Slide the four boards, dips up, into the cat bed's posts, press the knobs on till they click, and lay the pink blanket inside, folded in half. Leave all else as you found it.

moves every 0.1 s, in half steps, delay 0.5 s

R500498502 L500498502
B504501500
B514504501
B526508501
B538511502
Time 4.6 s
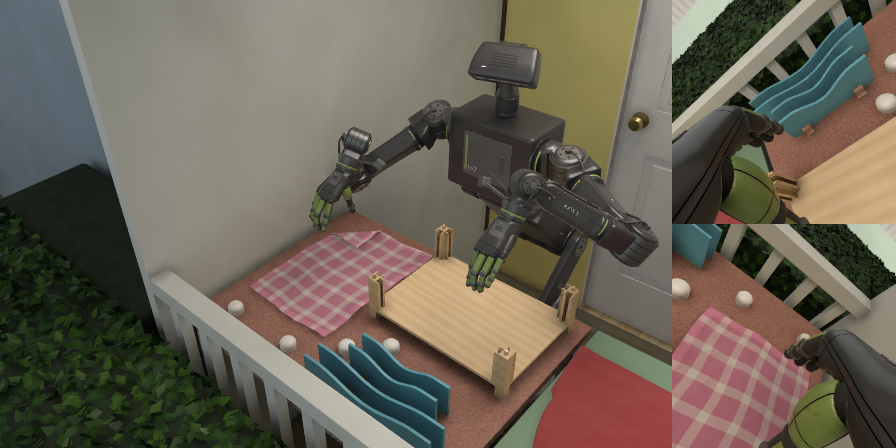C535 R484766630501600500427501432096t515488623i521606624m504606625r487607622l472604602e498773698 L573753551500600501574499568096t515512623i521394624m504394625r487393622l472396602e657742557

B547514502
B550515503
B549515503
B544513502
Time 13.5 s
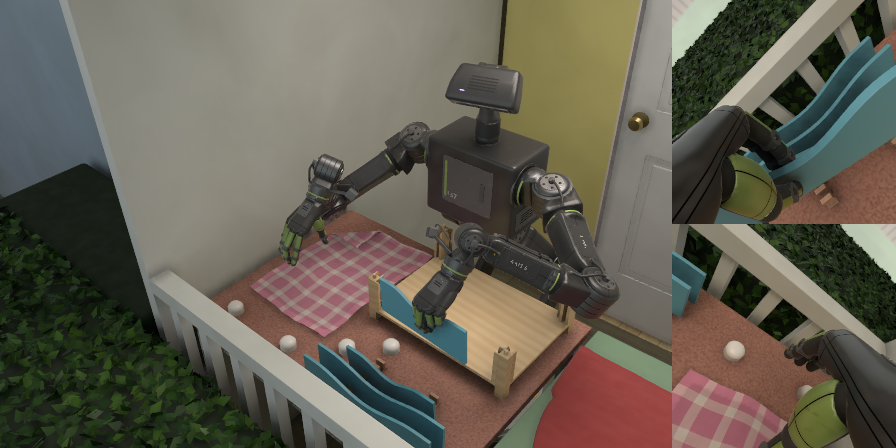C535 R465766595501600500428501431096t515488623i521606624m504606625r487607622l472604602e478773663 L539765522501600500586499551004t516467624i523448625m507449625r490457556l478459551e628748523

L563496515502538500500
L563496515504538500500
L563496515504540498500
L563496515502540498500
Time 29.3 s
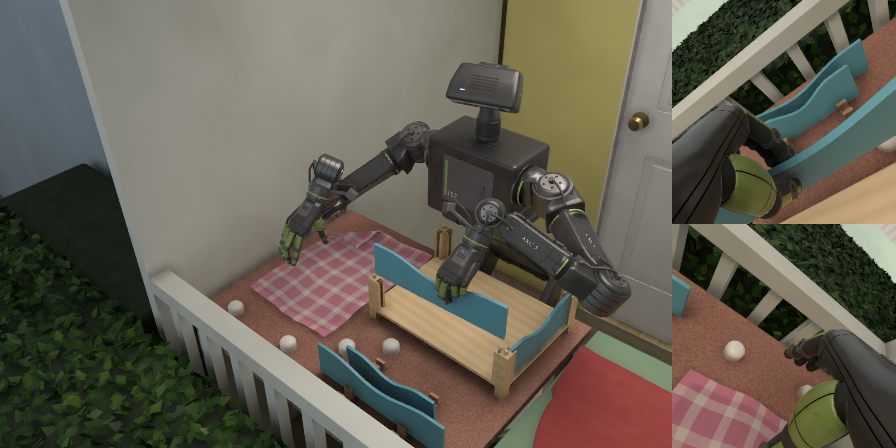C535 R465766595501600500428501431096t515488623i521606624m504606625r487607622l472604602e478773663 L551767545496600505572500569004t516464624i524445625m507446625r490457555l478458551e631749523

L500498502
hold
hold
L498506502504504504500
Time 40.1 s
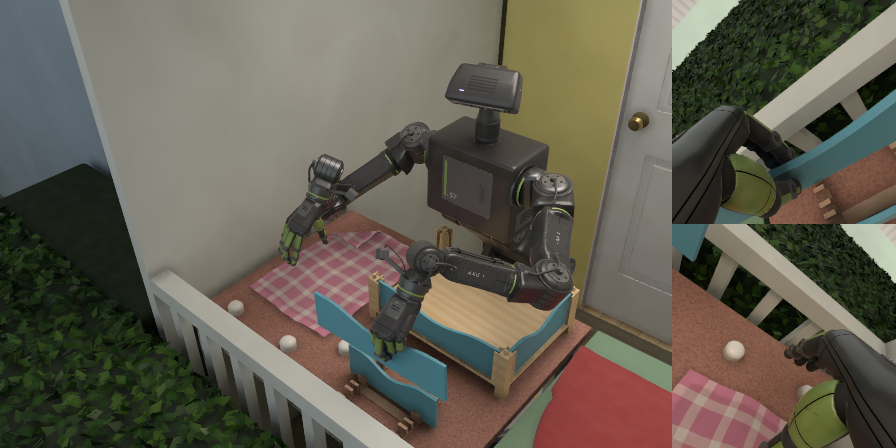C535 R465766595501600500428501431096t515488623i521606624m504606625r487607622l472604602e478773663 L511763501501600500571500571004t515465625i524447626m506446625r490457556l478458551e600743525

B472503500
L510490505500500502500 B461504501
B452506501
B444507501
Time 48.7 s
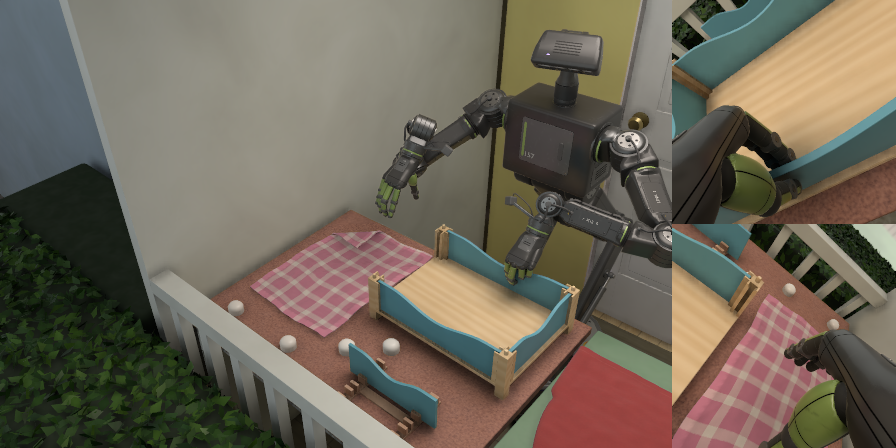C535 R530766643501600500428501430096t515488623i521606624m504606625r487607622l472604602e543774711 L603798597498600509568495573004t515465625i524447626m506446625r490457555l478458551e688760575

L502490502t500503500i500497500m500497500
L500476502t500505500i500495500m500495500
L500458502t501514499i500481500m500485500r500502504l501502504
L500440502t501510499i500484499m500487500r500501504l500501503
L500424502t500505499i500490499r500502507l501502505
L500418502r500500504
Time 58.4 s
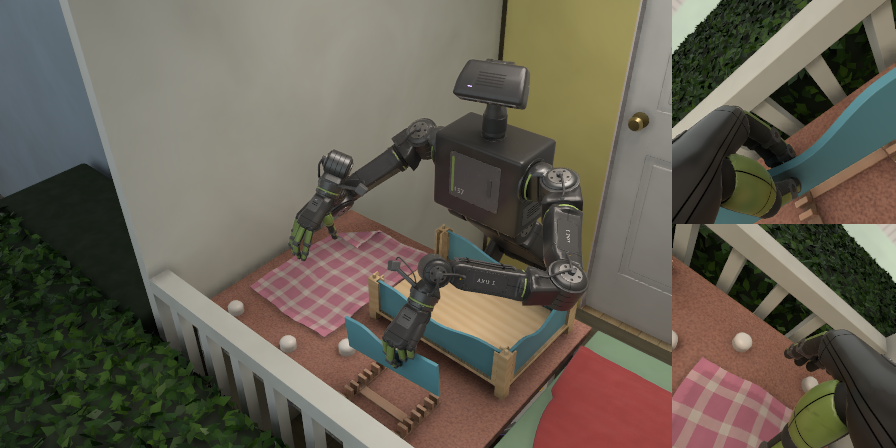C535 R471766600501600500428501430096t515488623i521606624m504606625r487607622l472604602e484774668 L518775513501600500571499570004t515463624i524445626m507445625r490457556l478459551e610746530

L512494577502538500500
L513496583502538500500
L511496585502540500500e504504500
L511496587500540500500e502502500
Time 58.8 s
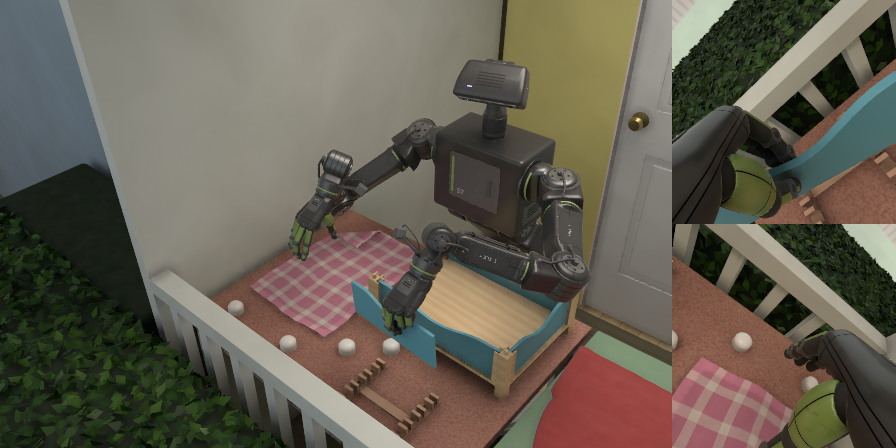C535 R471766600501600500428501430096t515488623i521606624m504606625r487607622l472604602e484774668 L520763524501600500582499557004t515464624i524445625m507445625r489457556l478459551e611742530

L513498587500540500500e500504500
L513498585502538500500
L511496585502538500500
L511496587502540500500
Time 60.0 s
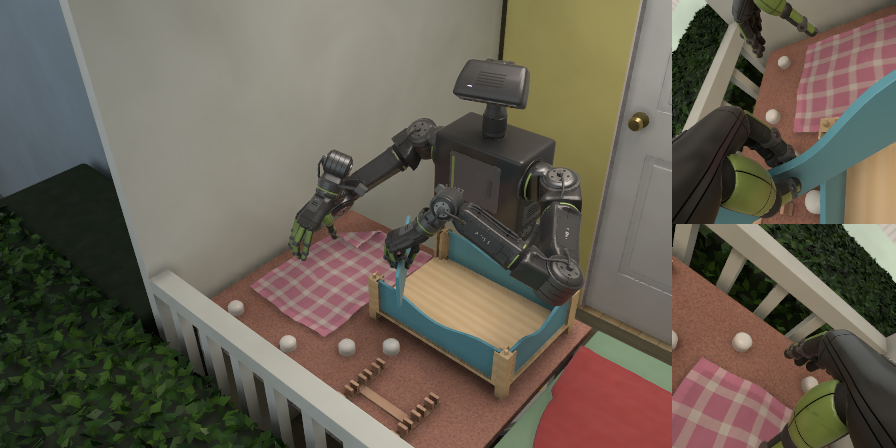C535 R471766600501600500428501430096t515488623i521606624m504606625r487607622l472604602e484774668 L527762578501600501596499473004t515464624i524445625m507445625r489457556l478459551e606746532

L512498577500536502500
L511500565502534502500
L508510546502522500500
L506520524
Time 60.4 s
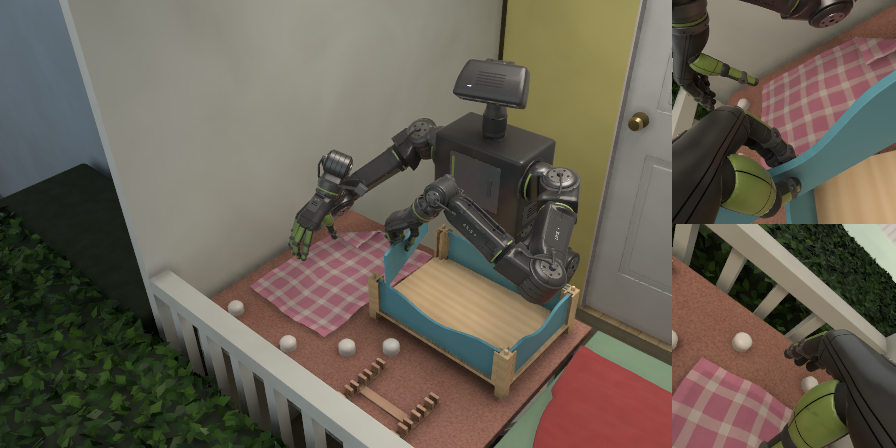C535 R471766600501600500428501430096t515488623i521606624m504606625r487607622l472604602e484774668 L529762596501600501584499446004t515464624i524445625m507445625r489457556l478459551e597747535

L505516508
hold
L502498500
hold
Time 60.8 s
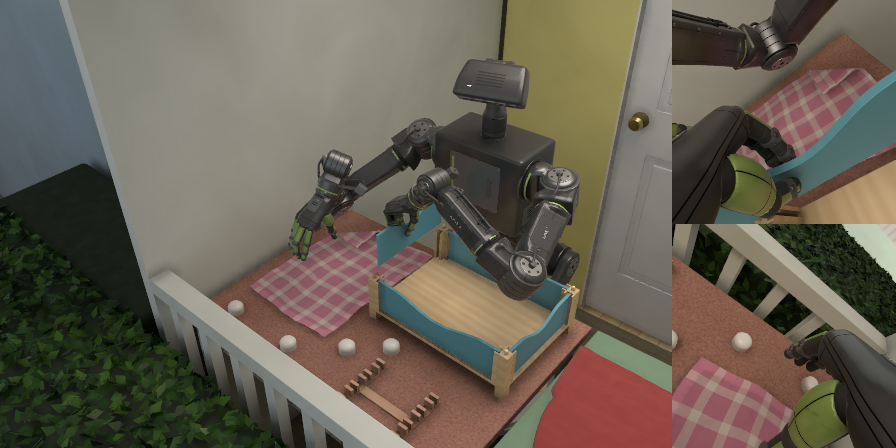C535 R471766600501600500428501430096t515488623i521606624m504606625r487607622l472604602e484774668 L530763610501600501569500428004t515464624i524445625m507445625r489457556l478459551e589748539

hold
hold
L504498500
L504498498
hold
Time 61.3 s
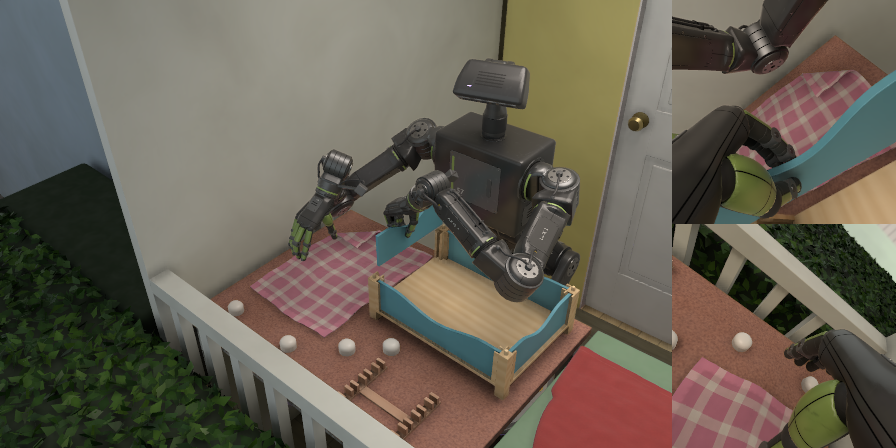C535 R471766600501600500428501430096t515488623i521606624m504606625r487607622l472604602e484774668 L531766611501600501569500428004t515464624i524445625m507445625r489457556l478459551e589750540

hold
Lt502485495i499506498m499507496
hold
L502502498504500498500
L502512496512500495500
L502518494514500495500
L502518496
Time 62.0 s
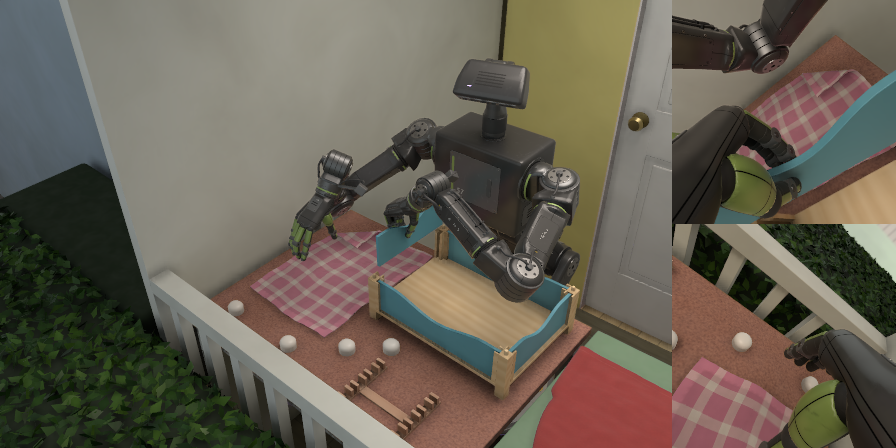C535 R471766600501600500428501430096t515488623i521606624m504606625r487607622l472604602e484774668 L531766611501600501569500428004t515464624i524445625m507445625r489457556l478459551e589750539

L502516500502500500500
L502514502
L502514500
L500512498
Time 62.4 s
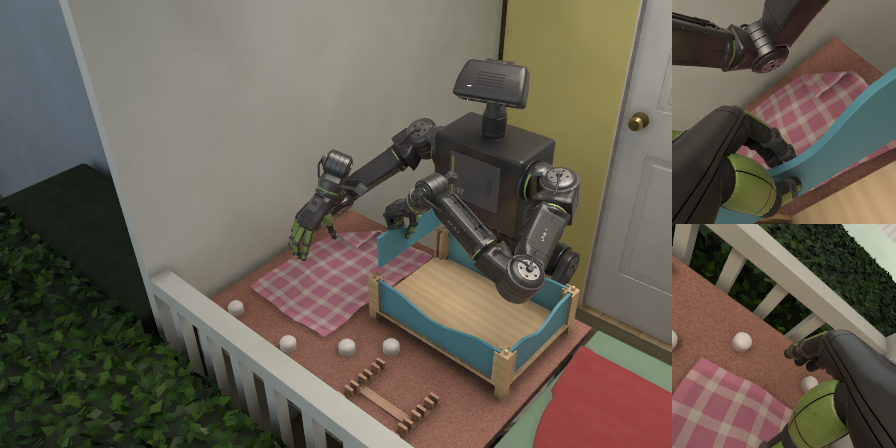C535 R471766600501600500428501430096t515488623i521606624m504606625r487607622l472604602e484774668 L531768610504600507569502428004t516463624i524445626m507445625r489457556l478459551e591753539

L500510498500500502500
L500506498498500504500
L502508500496500504500
L504510504494500504500
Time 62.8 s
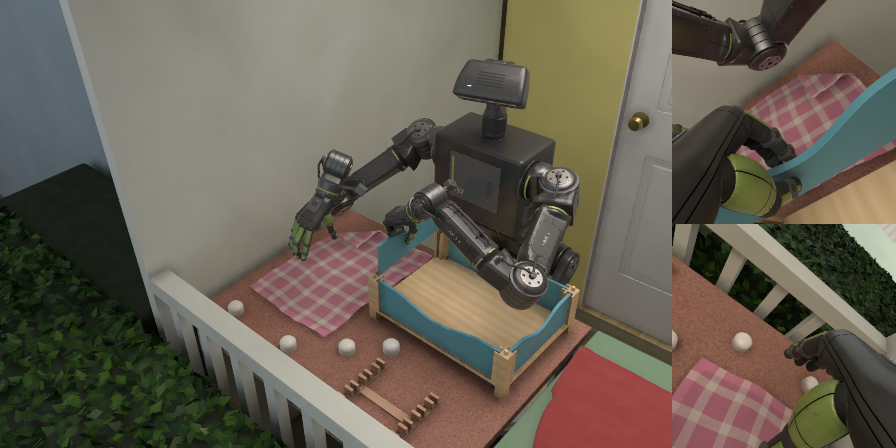C535 R471766600501600500428501430096t515488623i521606624m504606625r487607622l472604602e484774668 L531771610504600509569503428004t516463624i524445626m507445625r489457556l478459551e592756539

L506514502494500504500e508500495
L504516502
L504512502
hold
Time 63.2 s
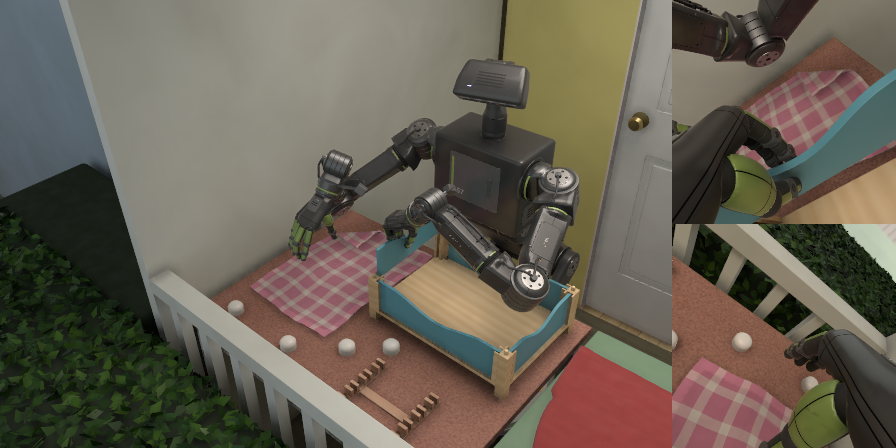C535 R471766600501600500428501430096t515488623i521606624m504606625r487607622l472604602e484774668 L530774610502600508569504428004t516463624i525445626m507445625r489457556l478459551e593757539

hold
hold
L500510500500500498500
L500524500502500496500
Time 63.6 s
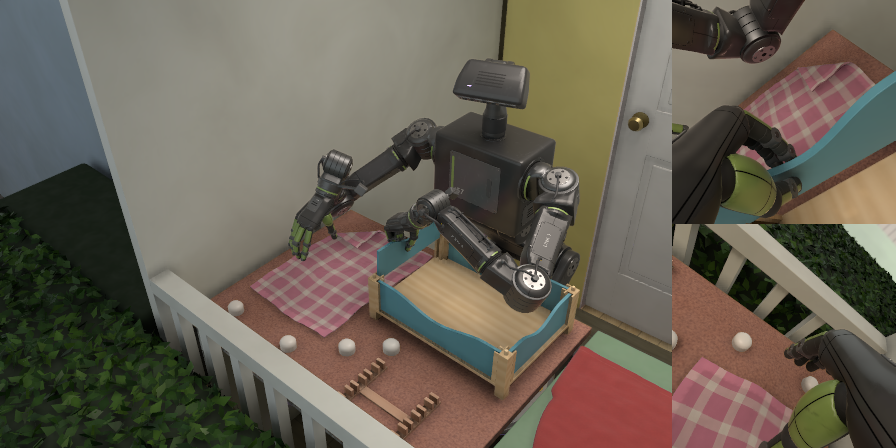C535 R471766600501600500428501430096t515488623i521606624m504606625r487607622l472604602e484774668 L531777610500600505569504428004t516463624i525445626m507445625r489457556l478459551e594758539

L500536500502500496500
L502544500
L502550500
L504548502
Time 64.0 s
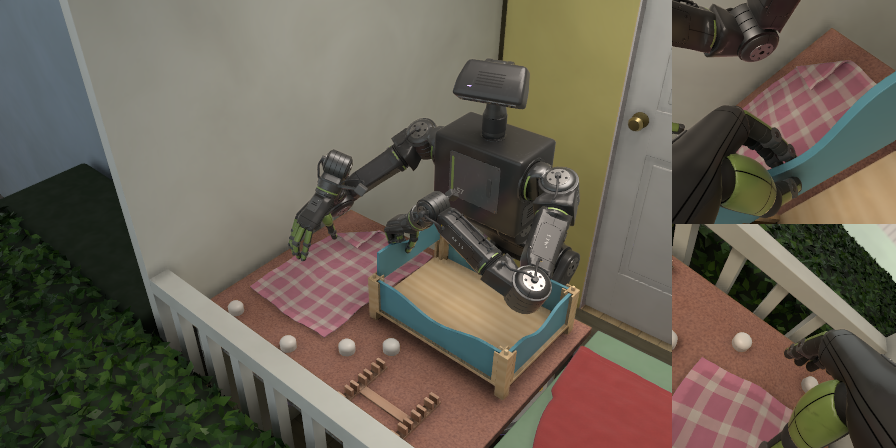C535 R471766600501600500428501430096t515488623i521606624m504606625r487607622l472604602e484774668 L530779610501600505569503428004t516463624i525445626m507445625r489457556l478459551e594759539

L504540500
L502530500
L502522500
L502518500
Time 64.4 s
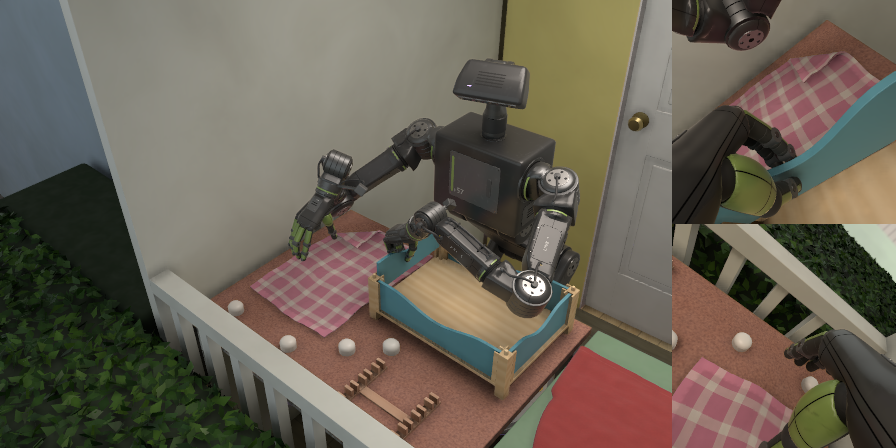C535 R471766600501600500428501430096t515488623i521606624m504606625r487607622l472604602e484774668 L530788610503600506569502428004t516463624i525445626m507445625r489457556l478459551e597764540

L502510500
Lt501485494i498507497m499506497
hold
hold
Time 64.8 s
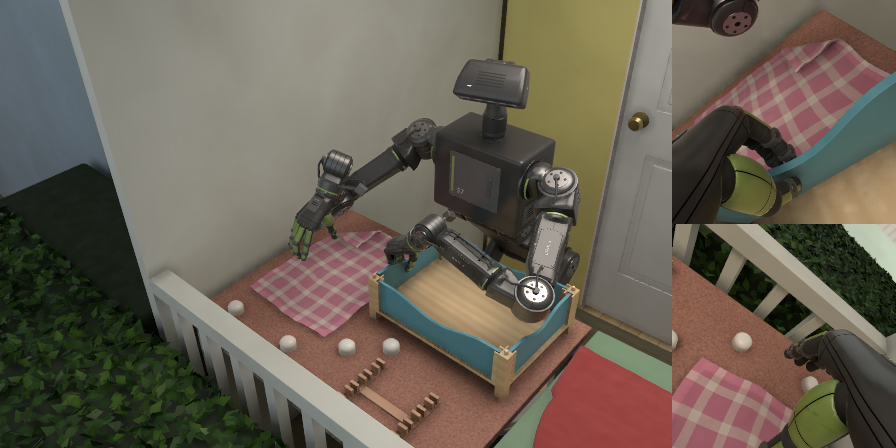C535 R471766600501600500428501430096t515488623i521606624m504606625r487607622l472604602e484774668 L530796610503600506569503428004t516463624i525445626m507445625r489457556l478459551e599768541

L502502500t501492498i499503499m500503499
L502500500t500500501i501500500m501500500
L502496500t500502500i500498500m500498500
L502490500t500504500i500496500m500496500
L502470502t500510500i500488500m500489500r500501502l500501501
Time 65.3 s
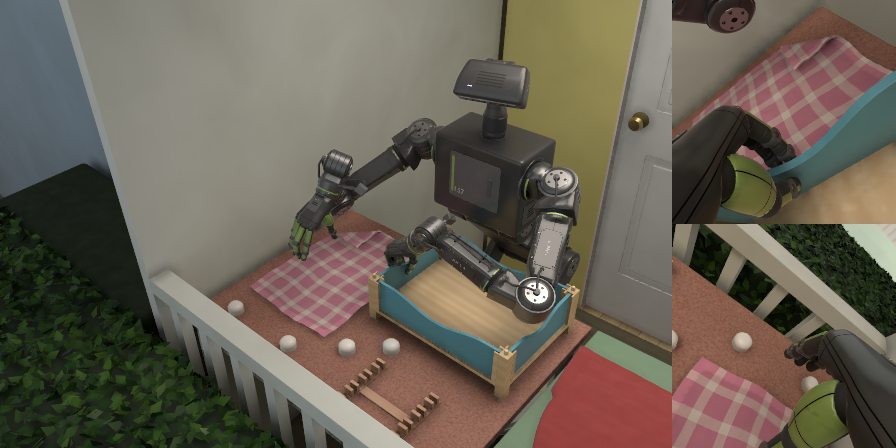C535 R471766600501600500428501430096t515488623i521606624m504606625r487607622l472604602e484774668 L530797610502600506569503427005t516464624i524444625m506445625r489457555l478459551e599769541

L502446502t500522500i500477500m500477500r501503503l501502505
L502422502t500524500i500474500m500474500r500502506l501501504
L500406498i499482500r500501504l501502504
L491400487l501501504
L478406474r500500502l500500504
L460430451498496500500r500500502
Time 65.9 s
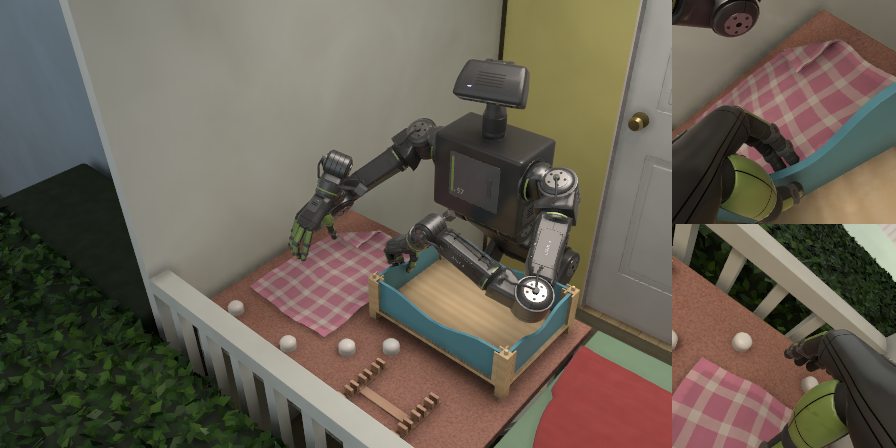C535 R471766600501600500428501430096t515488623i521606624m504606625r487607622l472604602e484774668 L530791610502600506569503428028t516475625i525432626m507432625r490459557l478460552e597766540

L445458432498492502500r500500502l500500502
L436482421498492502500r500500502
L433494419498492502500r500500502
L433500419498492502500r500500502
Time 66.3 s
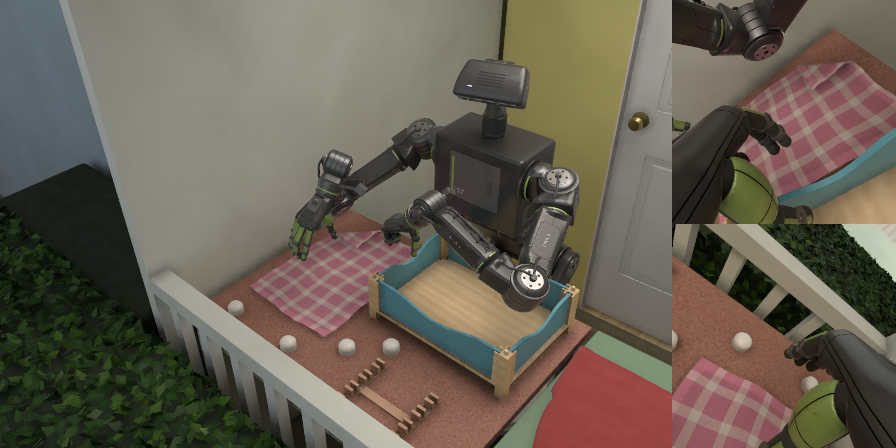C535 R471766600501600500428501430096t515488623i521606624m504606625r487607622l472604602e484774668 L528771607502600506569502428064t515492624i524414626m506414625r490460562l479461558e592754539

L435498419498492504500e483484507
L435498419496492504500e479478510
L433502419496492502500
L436514423496492502500
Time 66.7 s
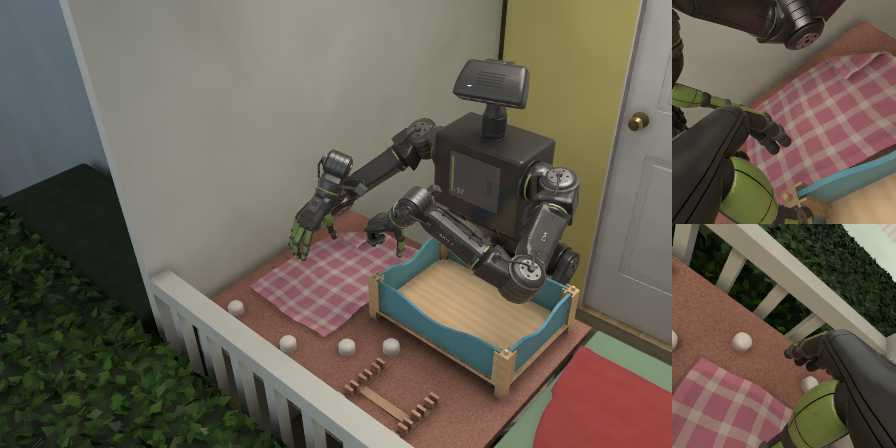C535 R471766600501600500428501430096t515488623i521606624m504606625r487607622l472604602e484774668 L514766591501600505573502431064t515493624i524414626m506414625r490460564l478461560e589750539

L440528426496492504500
L453556441498494504500
L469580458
L484598479
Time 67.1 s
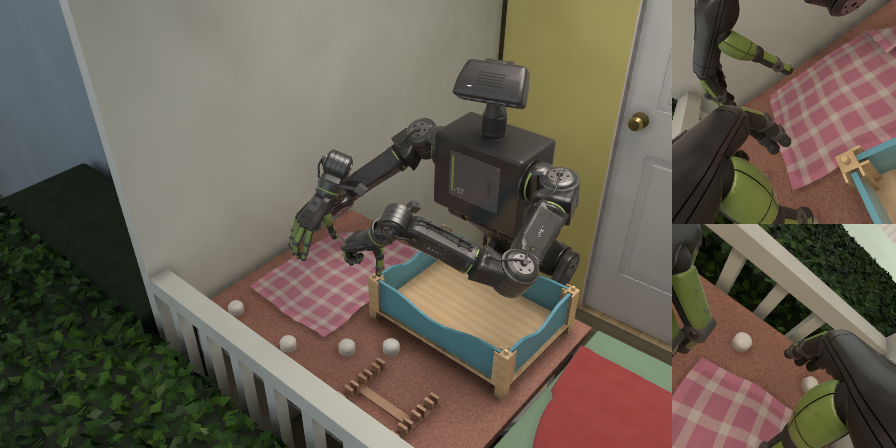C535 R471766600501600500428501430096t515488623i521606624m504606625r487607622l472604602e484773668 L499766573500600504577502436064t515493624i524414626m506414625r490460566l478461560e584746542

L497602492
L502602500498500500500
L504590502e505540510
L502570502e503526508
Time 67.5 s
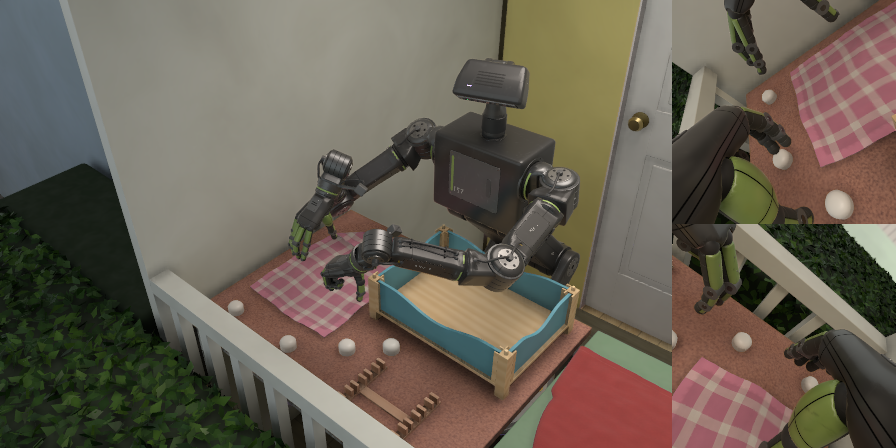C535 R471766600501600500428501430096t515488623i521606624m504606625r487607622l472604602e484774668 L488777560498600503579503439064t515493624i524414626m506414625r490460566l478461560e579749546

L502544500
L502520502
L504504502
hold
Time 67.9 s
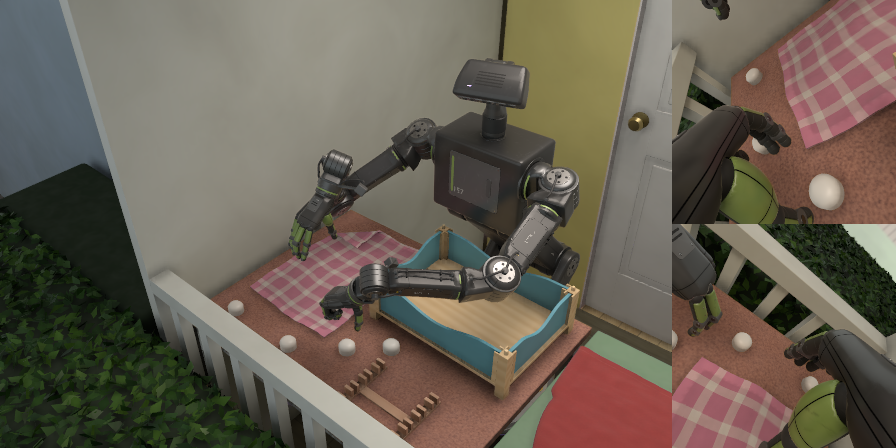C535 R471766600501600500428501430096t515488623i521606624m504606625r487607622l472604602e484773668 L487799560498600502579503439064t515493624i524414626m506414625r490460566l478461560e580759549

hold
L502508500t500495500i500504500m500505500
L502520498500500502500
L504532500t499495500i500504500m500505500
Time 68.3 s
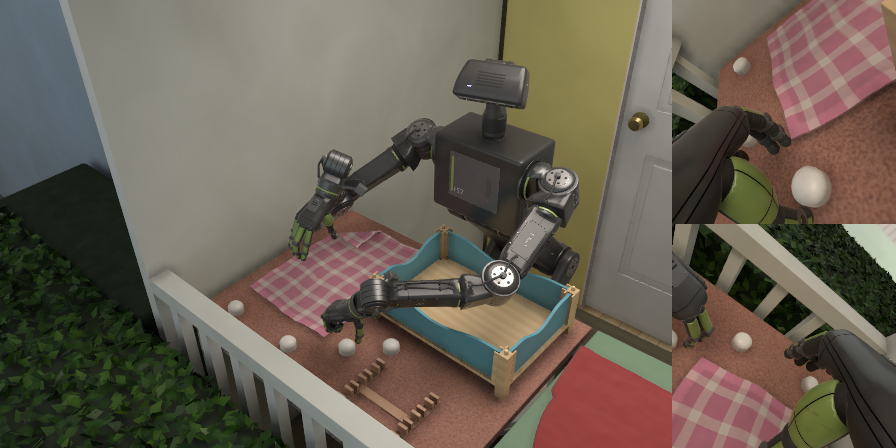C535 R471766600501600500428501430096t515488623i521606624m504606625r487607622l472604602e484774668 L487805560498600502579503439064t515493624i524414626m506414625r490460566l478461560e580762549

L504536498t499496500i500505500m500505500
L504534500t500496500i500505500m500505500
L502526500t500496500i500505500m500505500
L502514502t500496500i500505500m500505500
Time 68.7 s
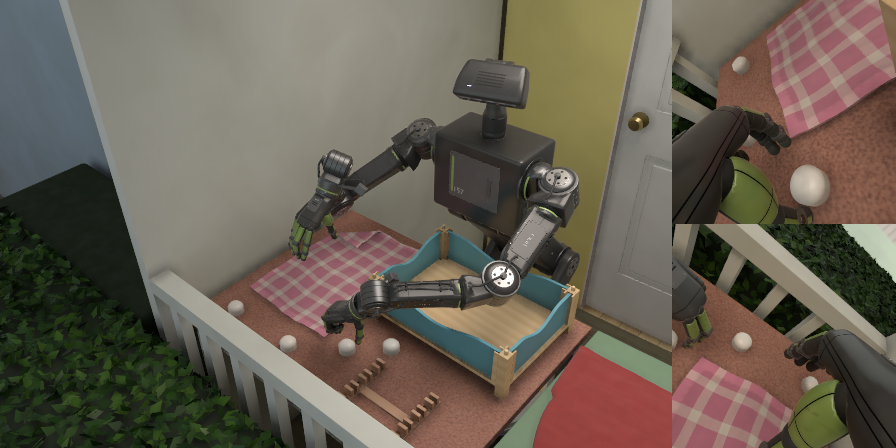C535 R471766600501600500428501430096t515488623i521606624m504606625r487607622l472604602e484774668 L487808559498600502579503439058t516489624i524417626m506417625r490460566l478461560e580763550

Lt500496500i500505500m500505500
Lt500496500i500506500m500505500
Lt500496500i500506500m500505500
Lt500501500i500503500m500499500
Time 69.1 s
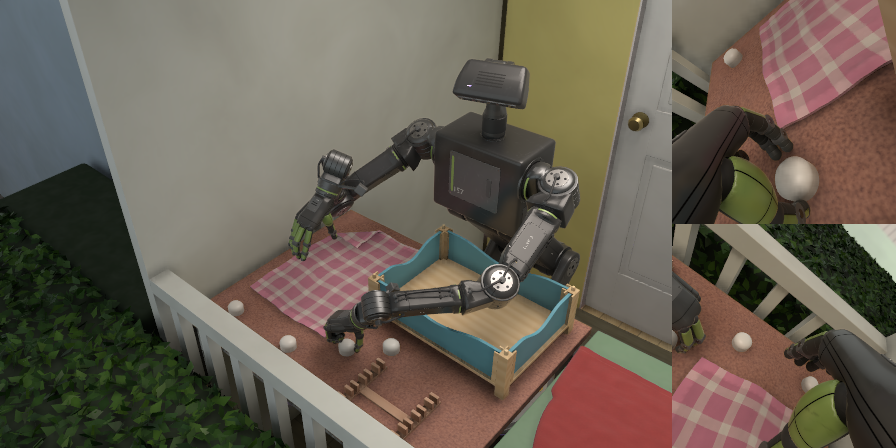C535 R471766600501600500428501430096t515488623i521606624m504606625r487607622l472604602e484774668 L487815559497600502579504439047t515485624i524422626m506423625r490460566l478461560e580766551

Lt501491499i500503499m500503499l501500499
Lt501482497i499507498m500506498r500500497l501500497
Lt502476495i499510498m500510497
Li499511498r500500497
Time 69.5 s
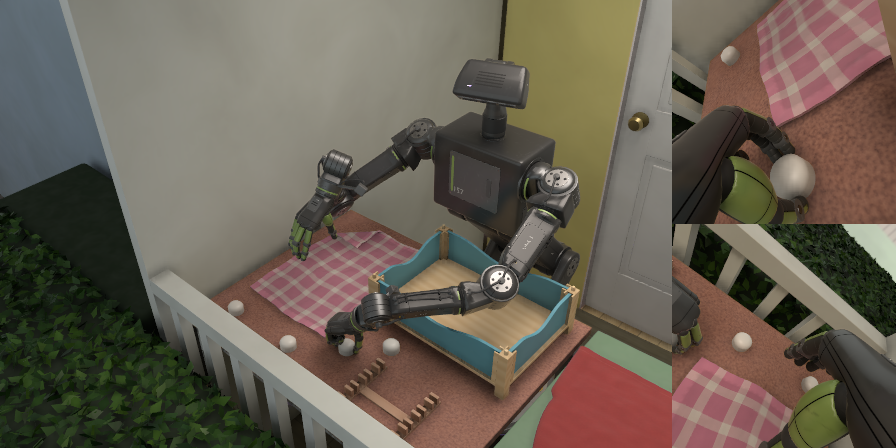C535 R471766600501600500428501430096t515488623i521606624m504606625r487607622l472604602e484774668 L487816559497600502579504439040t515483625i524428626m506428625r490460566l478461560e580767552

Li498513497m499512496r500500497l501499497
Lt502478495
Lr500500497
L502494500m500511497r500499497l500500498
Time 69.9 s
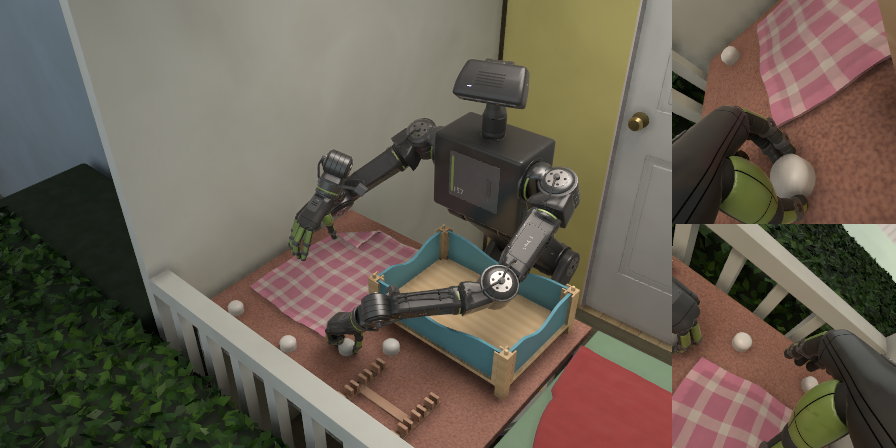C535 R471766600501600500428501430096t515488623i521606624m504606625r487607622l472604602e484774668 L487816559497600502579504439037t515480624i524428626m507428625r490460563l479461557e580767552

L502480500
L502460500i499512497r500499497l500500498
L502432500
L502408500
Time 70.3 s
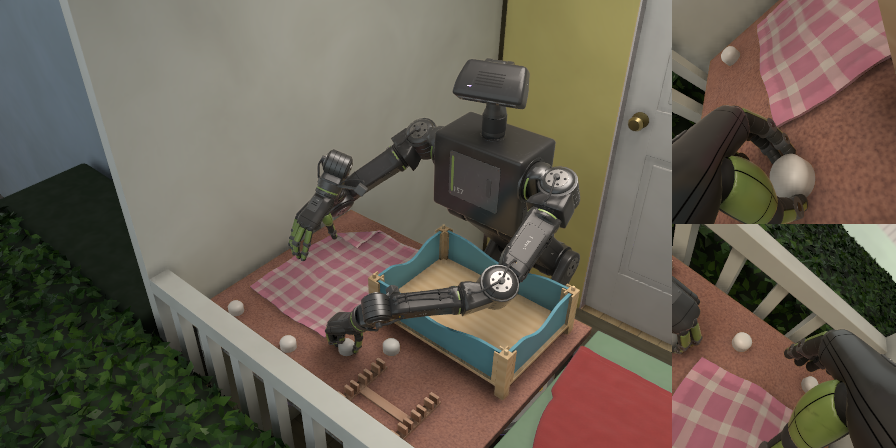C535 R471766600501600500428501430096t515488623i521606624m504606625r487607622l472604602e484774668 L487816559497600502579504439037t515480625i524429626m506429625r490460560l479460555e580767552

L502392500r499499499l500499499
L504388500e493444487
L504386500e491442491
L506388500e492442495
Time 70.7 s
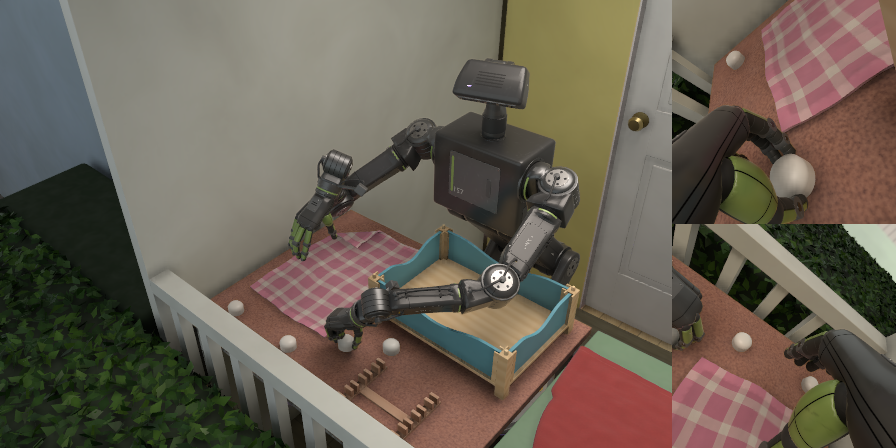C535 R471766600501600500428501430096t515488623i521606624m504606625r487607622l472604602e484774668 L487808559497600502579504439037t515480625i524429625m506429625r490459557l479460552e580763550

L518390495502500502500t501477494r500499499l500499499e503446488
L537402483
L566428469
L589456459
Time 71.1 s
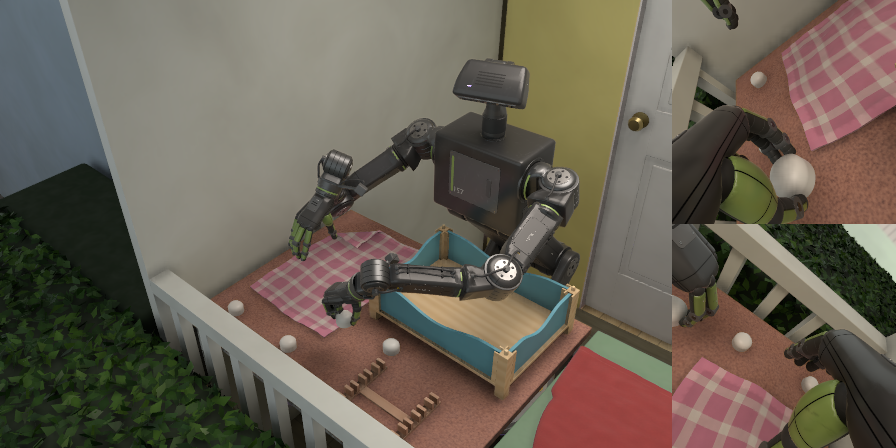C535 R471766600501600500428501430096t515488623i521606624m504606625r487607622l472604602e484774668 L488785559497600502579504439037t515480625i524429625m506429625r490458556l478459551e579752547

L601482452
L602494450
L603498452e589510463
L603498454
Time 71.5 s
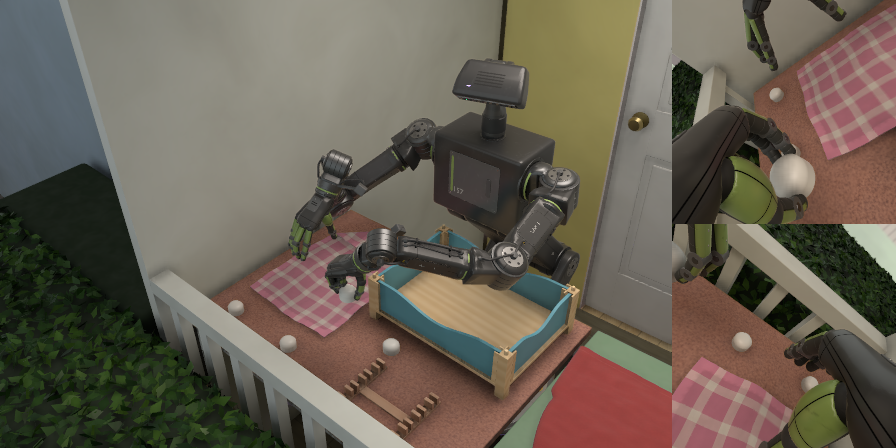C535 R471766600501600500428501430096t515488623i521606624m504606625r487607622l472604602e484774668 L495765556496600503579505439037t515480624i524429625m506429625r490457556l478458551e584744542

L603498452
L603498452
L603498452
L601500454
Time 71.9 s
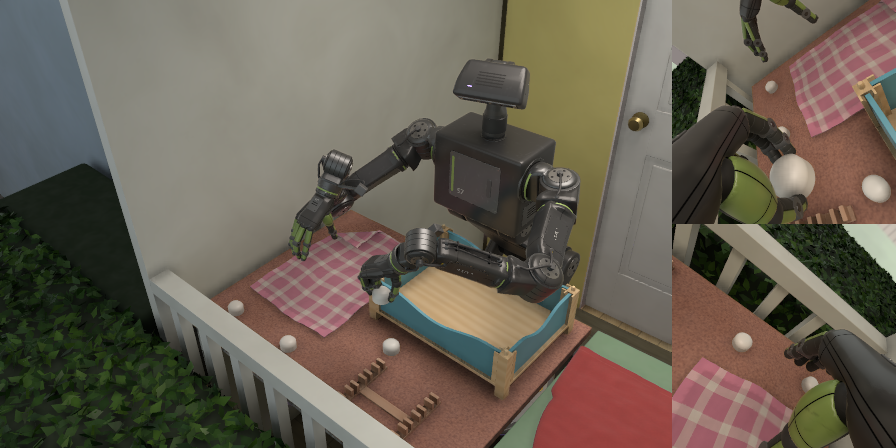C535 R471766600501600500428501430096t515488623i521606624m504606625r487607622l472604602e484774668 L516762545496600503579505439037t515480624i524429625m506429625r490457556l478458550e603746533

L601498452
L601498454500500498500
L603498454e583492508
L601496454e577486510
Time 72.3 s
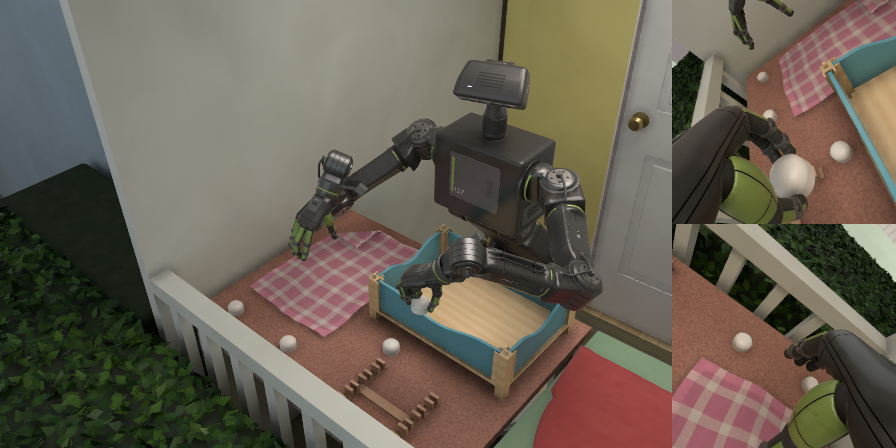C535 R471766600501600500428501430096t515488623i521606624m504606625r487607622l472604602e484774668 L538762535496600503579505439037t515480624i524429625m506429625r490457556l478458550e622749529

L595496456
L585500461
L558512475
L529520488
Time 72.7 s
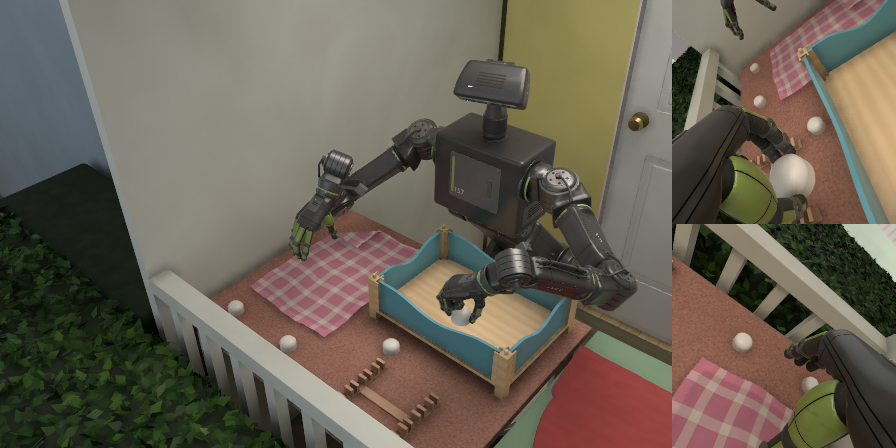C535 R471766600501600500428501430096t515488623i521606624m504606625r487607622l472604602e484774668 L560762524496600503579505439037t515480624i524429625m506429625r490457556l478458550e641748530

L510516497
hold
hold
hold
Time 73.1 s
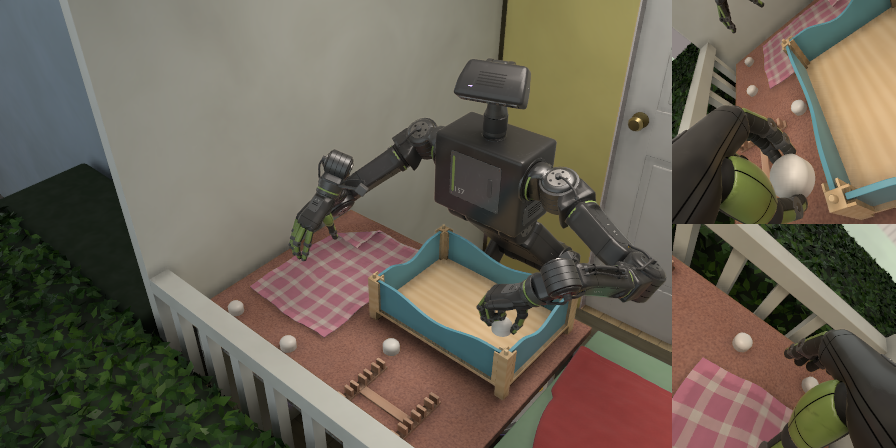C535 R472766600501600500428501430096t515488623i521606624m504606625r487607622l472604602e484774668 L578763516496600503579505439037t515480624i524429625m506429625r490457556l478458550e654747533

hold
hold
L496498504
hold
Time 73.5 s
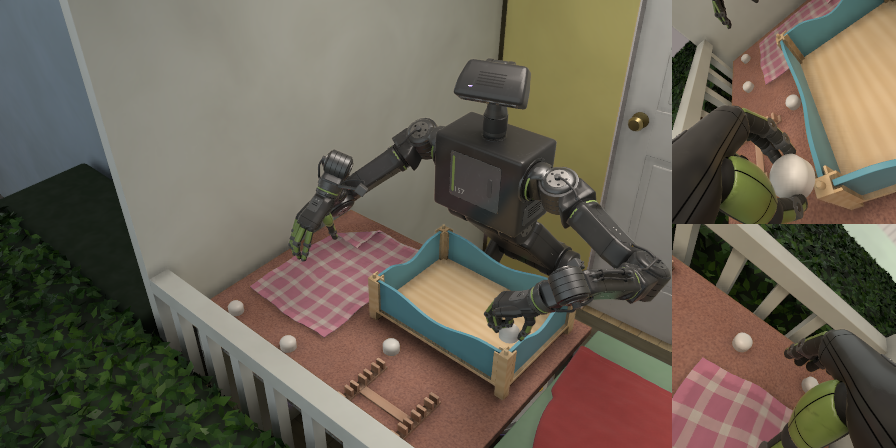C535 R471766600501600500428501430096t515488623i521606624m504606625r487607622l472604602e484774668 L579766515497600503579504439037t515480624i524429625m506429625r490457556l478458550e655747533

L498496504t503478494
L500496504
hold
L500500504
L502512504
L502524506
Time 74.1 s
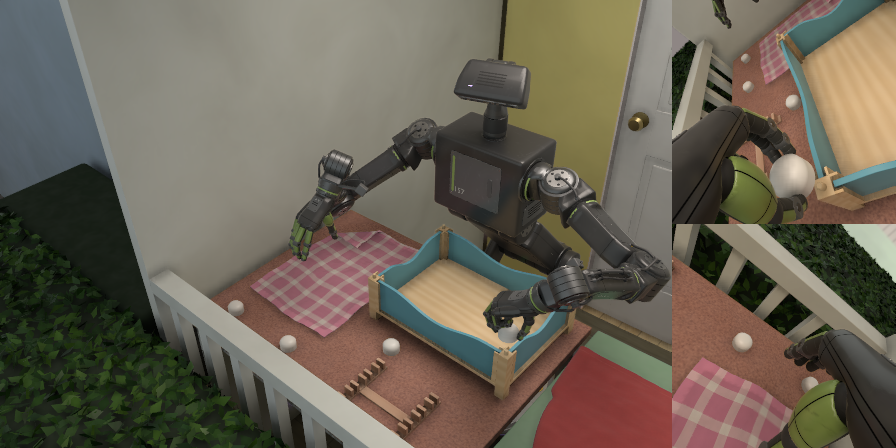C535 R471766600501600500428501430096t515488623i521606624m504606625r487607622l472604602e484774668 L579766515497600503579504439037t515480624i524429625m506429625r490457556l478458550e655747533

L502534506500500498500
L502538506
L502532506
L502524504498500500500t501478495
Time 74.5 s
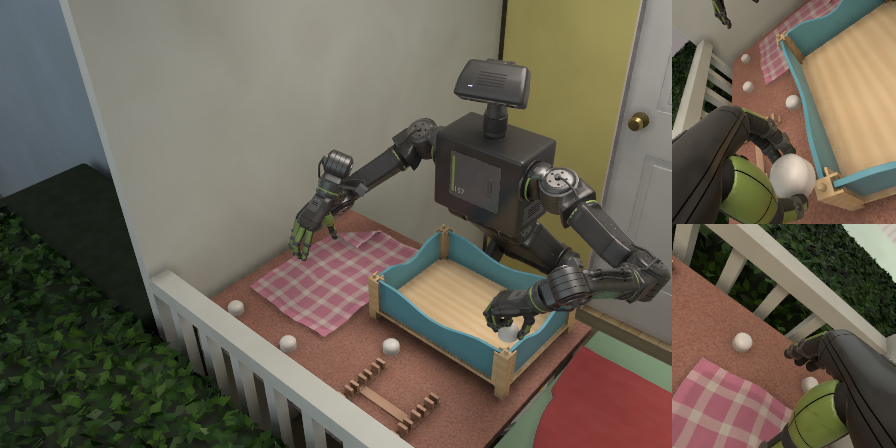C535 R471766600501600500428501430096t515488623i521606624m504606625r487607622l472604602e484774668 L579766516497600503579504439037t516480624i524429625m506429625r490457556l478458550e655747533

L500520504
L500516504
L500512504
L500510502
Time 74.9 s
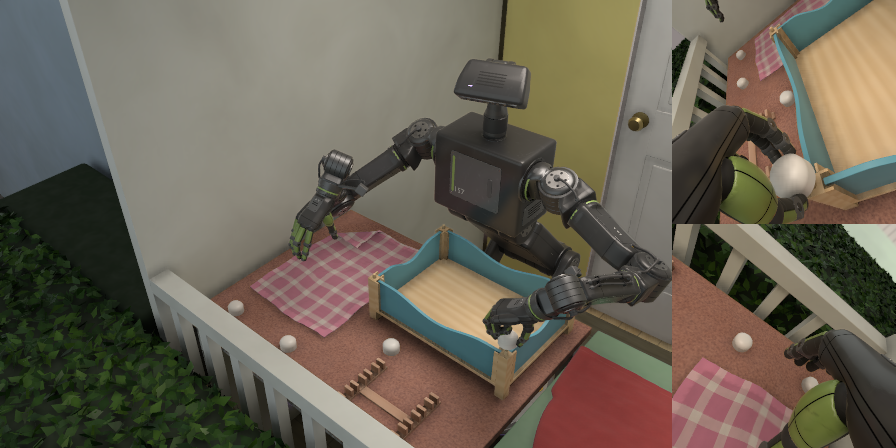C535 R471766600501600500428501430096t515488623i521606624m504606625r487607622l472604602e484774668 L579774516498600503579504439037t516480624i524429625m506429625r490457556l478458550e658749534

L500506502
hold
hold
L500504504t502472493i498515496m500513495l500500501
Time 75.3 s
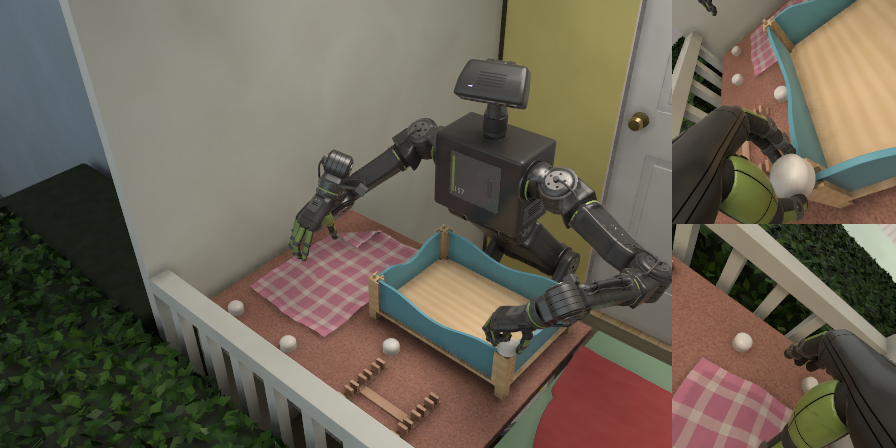C535 R471766600501600500428501430096t515488623i521606624m504606625r487607622l472604602e484774668 L579778517497600502579503439037t515480624i524429625m506429625r490457556l478458550e659750535

L500510504t504458484i497522493m499521491r500500501
L502514502t506452479i497526491m499524489
L502516502t506451478i497526491m499524490l501500500
L500516500r500499499
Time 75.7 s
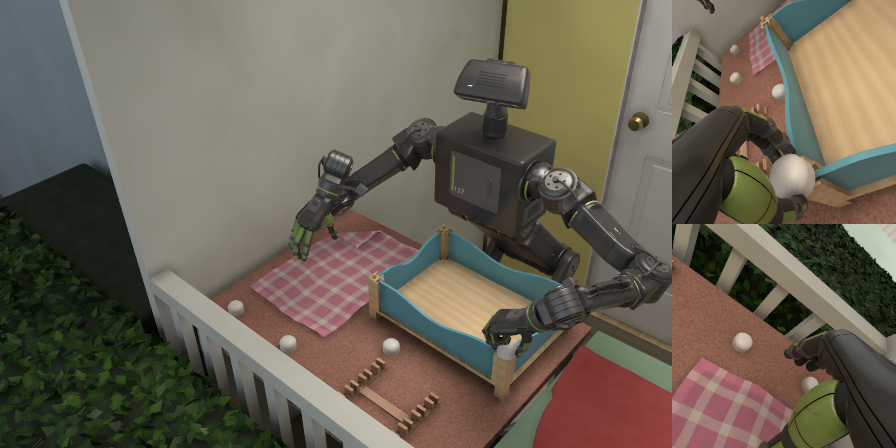C535 R471766600501600500428501430096t515488623i521606624m504606625r487607622l472604602e484774668 L579780516497600502579503439037t515480624i524429625m506429625r490457556l478458550e659750535

L500520500
L500522500
hold
L500520500
